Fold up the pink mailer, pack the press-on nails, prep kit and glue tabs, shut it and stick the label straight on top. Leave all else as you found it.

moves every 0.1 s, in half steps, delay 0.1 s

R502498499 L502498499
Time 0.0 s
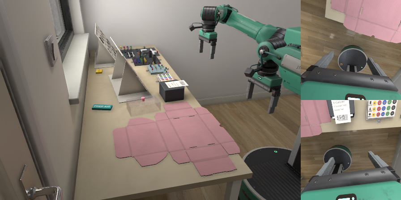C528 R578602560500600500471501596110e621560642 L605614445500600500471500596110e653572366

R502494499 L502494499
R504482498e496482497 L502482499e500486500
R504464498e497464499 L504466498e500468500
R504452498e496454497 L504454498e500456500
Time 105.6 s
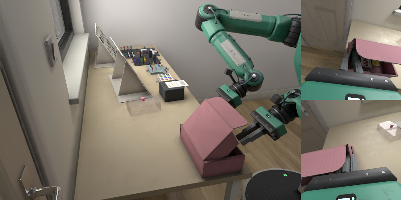C528 R556623451416552483482503598002e569546531 L574622402418556486482499598016e627584319

L520506450496530478500e582446428
R500498500 L513502446496530478505e588444434
L511498445496530478500
L505490448496530478504
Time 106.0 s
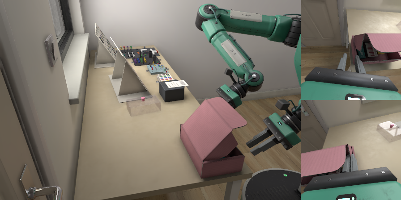C528 R556623451416552484482503598002e569546531 L578623391427568501505504600026e644573304

L496478457497532477500
L488464470497532477505
L482454491496530478500
L478452509496530478505
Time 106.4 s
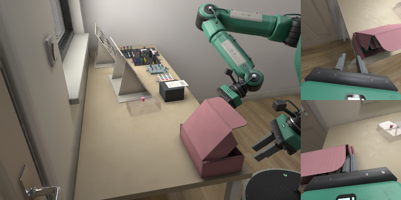C528 R556623451416552484482503598002e569546531 L576618382442580515528503596035e658562297

L477452521496530478500
L479452524496532478505
L480452523496532478500e453462526
L479452526496530478504e446464531
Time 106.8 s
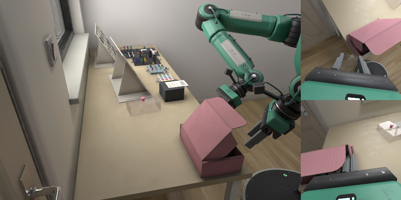C528 R556623451416552484482502598002e569546531 L571607386460589524551499586045e652553300

L479456530494530479500e440470537
L480460537496532478505
L482466545496530478500
L485476546496528479500
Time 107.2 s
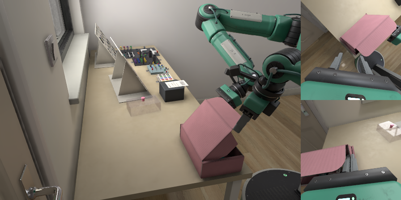C528 R556623451416552484482502598002e569546531 L566598393482595528569492572054e640546307

L491486531496518488500
L499496512498506496500
L504498500
hold
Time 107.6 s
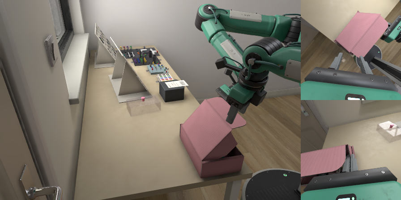C528 R556623451416552484482503598002e569546531 L564596398493596527575487564054e631544314

hold
hold
R501500502 L501500502
R501500502 L498500501
hold
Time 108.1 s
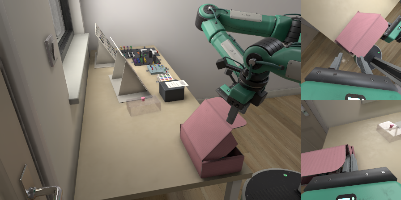C528 R556623451416552484482503598002e569546531 L564596398493596527575487565054e631544314

hold
hold
R501500502 L497496526497512490505
L492496551497526481510
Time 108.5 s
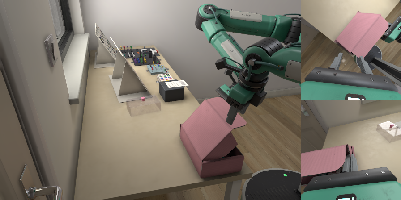C528 R556623451416551484482503598002e569546531 L564596398494596527576487564056e631544314

L488498562496532478500e430496571
L491498558496530478504e434498573
L493500557496530478500e437502576
R503498501 L495504556496532479505
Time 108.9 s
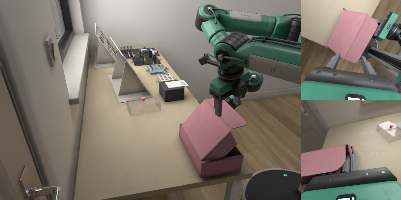C528 R556624451416551484482503598002e569546531 L561596411517596523585474546068e617544327

L495512554495530480500
L498522550495530480505
L504538543497526481500
L509556531496522484505
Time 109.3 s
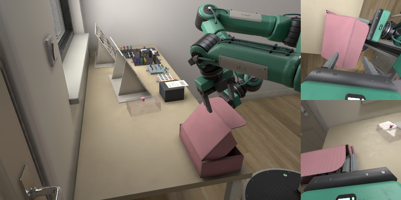C528 R556623451416551484482503598002e569546531 L560600423536592514589461526078e605546345

L512562519e479536535
R502500499498500501514 L511558513499504498500e490530516
L509534504e497518504
hold
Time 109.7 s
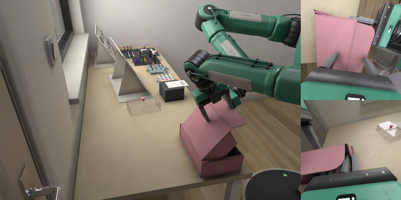C528 R556624451416551483482503598016e569546531 L562612427543590509588456519083e601554352

hold
R507496501502498499500
R532492511503492496500
R552490523504484496500e511522553
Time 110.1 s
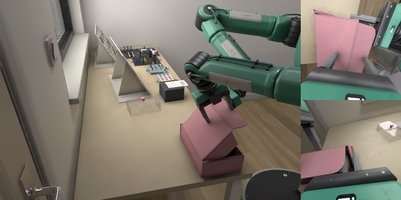C528 R557623451416552482481503598016e569546532 L562613427542590509588457519083e601554352

R533498544507476496500e525532604
R501510560509468496505e549530643
R478514563511464495500e569522660
R468512556513464494505e578518642
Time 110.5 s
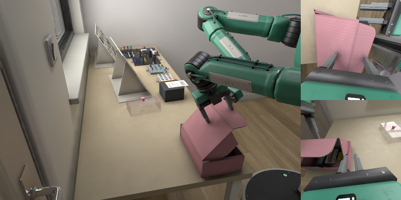C528 R561624462423556469462498592021e574551552 L562613427542590509588457519083e601554352

R454510538513464494500e571514606
R442510518513464494504e551506571
R436510496513464494500e521494525
R436508483510462493505e500480496
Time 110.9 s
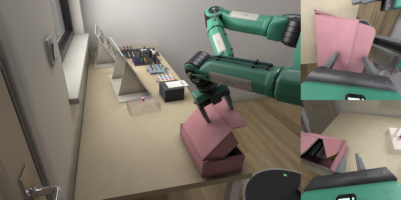C528 R550627469437563456438493578030e589554576 L562613427542590509588457520083e601554352

R437508476510462493500e485466479
R438506475511464495505e473458460
R439508472513464494500e465448439
R444508472511466495505e460418411
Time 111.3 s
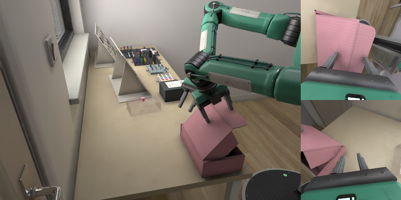C528 R535630464454570445418491557040e587547573 L562613427542590509588457520083e601554352

R461504479507474496500e467412407
R474496488505486497500e479424417
R480498496504492500500e487454442
R481498498504492500500e490490471
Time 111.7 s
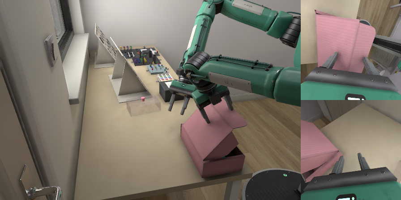C528 R526630460466574442410491542045e581531556 L562613427542590509588457519083e601554352

R486502494504490498500e490518494
R489504487504490498500e490544512
R488504490504490498504
R473504491505484497500
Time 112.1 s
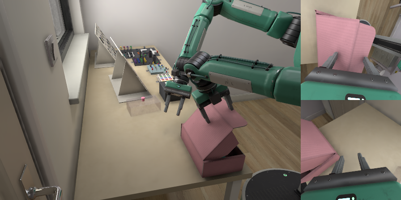C528 R522631458471576442407491535045e579532553 L562613427542590509588457519083e601554352

R454508483509472496505
R449514470513466494500
R457516454513464494505
R479516439511464495500e463550416
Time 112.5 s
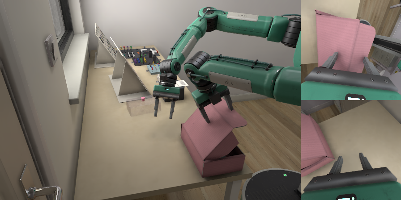C528 R512634453487581443401493514059e575552554 L562613427542590509588457520083e601554352

R503520434511464495505e471534414
R520520432511464495500e474530412
R529520432511466495504e479526412 L504500500499500503500
R531518422507478496500 L502502499498500514500
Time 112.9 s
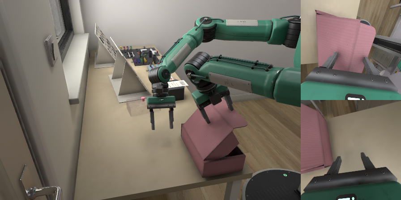C528 R513638439506585448401499485068e569560536 L562613427542590509588457520083e601555352

R538526410504490498500 L502510499494500528497
R547522410e493512432 L502510499493500535500
R557518422 L500512500494500537496
R545510451 L499514498492500538500
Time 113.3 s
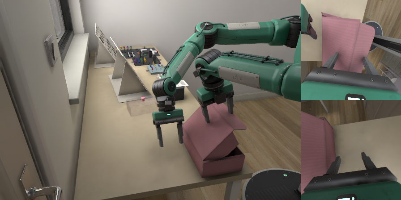C528 R522644420512587451403501478068e566563520 L562615427523597505595477521076e603551348

R518504482500502500503 L499514498491500536494e510474488
L496512502491500536500e509474491
L496512500492500538493
R503498501 L495512498492500538500
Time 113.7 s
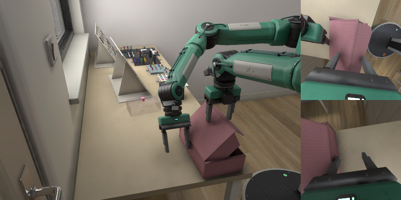C528 R526645416511587451402501478070e566563517 L561618427495600499598505522064e605546346

L494512496492500538493
L496516497492500538500
L500520500492500538490
L505524502491500536500
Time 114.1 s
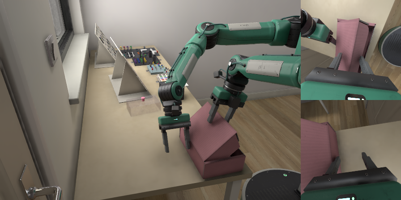C528 R526645416511587451402500478070e566563517 L560621426468594493592533521048e606543345

L511528504492500533500e489504519
L513528503495500530500
L513526503495500525500
L510518502496500515500
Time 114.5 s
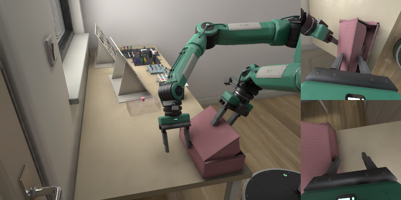C528 R526644416511587451402501478070e566563517 L562627427446584488582555518048e604543348

L504508500498500505500
L502502499498500501500
hold
hold
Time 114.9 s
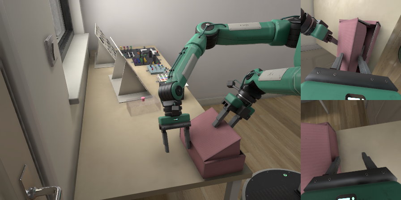C528 R526645416511587451402501478071e566563517 L563628427442581487579559518048e603545350

hold
hold
hold
R504498498
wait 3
L505508502499500503500
R503498501 L510516502499500507500
L512520501
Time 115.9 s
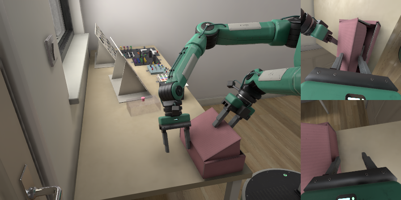C528 R526645416511587451402500478071e566563517 L563629427442580487578560518048e603545350

L512520501500500500497
L513514503502500486500
L513506503505500470500
L510500502508500462500
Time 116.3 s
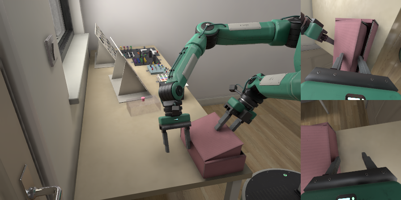C528 R526645416511587451402500478071e566563517 L566633428443581487579558518046e602548351

L512500501509500460507e509496482
L514502502510500462500
R500492500 L515506504508500462513
R488458499501500502500 L513514503508500462500
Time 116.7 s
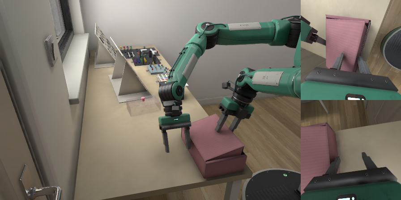C528 R526645416511587451402500479071e566563517 L568633428468594493592533521047e604547347

R480426505e500464500 L510518502509500464520e498520496
R494424537502500508500e504444536 L509518500505500475500e497526499
R514444573503502514497e512442579 L507518501502500486500
R525466599503504519500e520446598 L505518502
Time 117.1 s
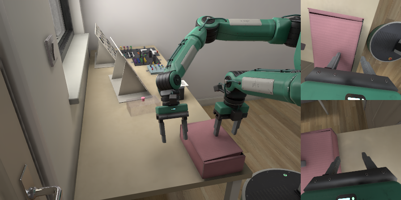C528 R523633419509587452402498479071e566555521 L570636428492600499597508522065e604551346

R527480607504502518497e526450592 L501514502
R528488606504502516500e531458589
R528490605504502516496 L499502498
R527492607505502515500e541486596 L487466493
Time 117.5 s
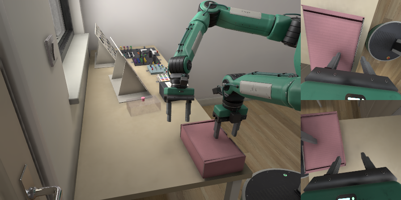C528 R529628442495589454403484481065e572542543 L570638429494600499597506522065e604554346

R527490607506502517497e548502601 L470430488
R529488608504502518500e555520607 L439426481501500497500
R531488607504502516497e562524603 L416446475500500496489
R528490606505504515500e571532601 L404460469500500496500
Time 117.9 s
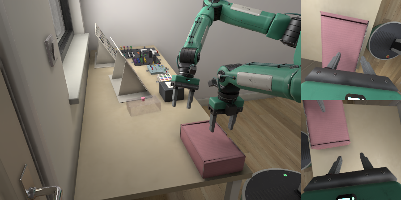C528 R533626463484589457405474482058e584541566 L565629427495600499598505521065e604549345

R528490605506504517496e576534594 L404466469503500496470
R528488605506504517500e584524588 L418470474501500497500
R528488606504502518497 L437476478499500498474
R530490606504502516500e598544576 L467484487
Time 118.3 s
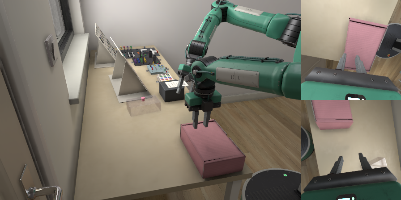C528 R539624487471587460409462483051e602547588 L544620421499600500598501522029e602549350

R528488606505502515497e604548569 L491494496500500500492
R528488606506504517500
R528488605504504518497
R528488606504504518500
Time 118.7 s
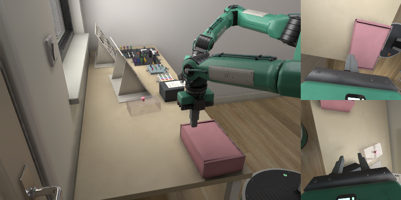C528 R546621513457583464415449484045e626557605 L537618419501600500598499521000e601549352

R528488606505502515496e622548531
R530488606504502513500e616550518
R529488598503502510497e606542510
R520492562e562524503
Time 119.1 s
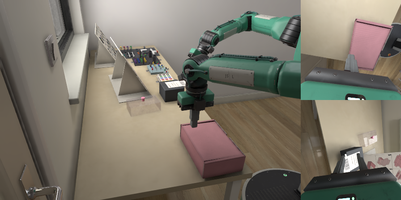C528 R551619537447578467422440484038e654568612 L538618419500600500598500522000e601549352

R508496521
R500498500
hold
hold
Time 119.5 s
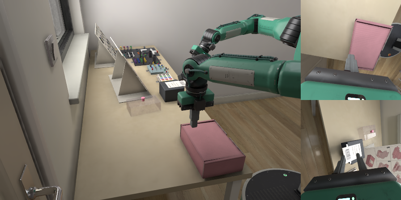C528 R553618545445577467423439484035e663571612 L537618419500600500598500522000e601549352

hold
hold
hold
L503498496
R503498496 L504496496
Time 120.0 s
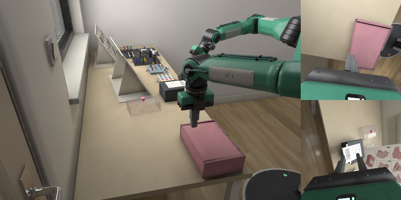C528 R554618545445577467423439484035e663571612 L537618419500600500598500522000e601549352

hold
hold
hold
hold
Re495480503
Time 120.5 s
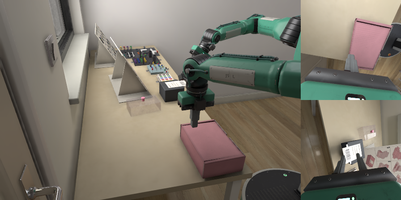C528 R554618545445577467423439484035e663571612 L538618418500600500598500522000e602549351

R502496499e492474502
Re492476502
Re492476502
Re492476502
